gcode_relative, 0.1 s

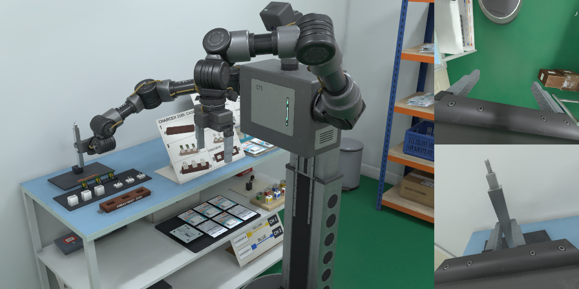R 574 -745 966, 16 -95 -26, -99 -17 0, 19. L 546 203 1231, 0 0 -100, 0 100 0, 110. Base. Camera 1219 1097 1703, -56 -74 -38, -79 61 -2

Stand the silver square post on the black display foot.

T1 G91 G1 X1.0 Y-9.2 Z-0.6 A-0.2 B0.1 C0.0 S0.2
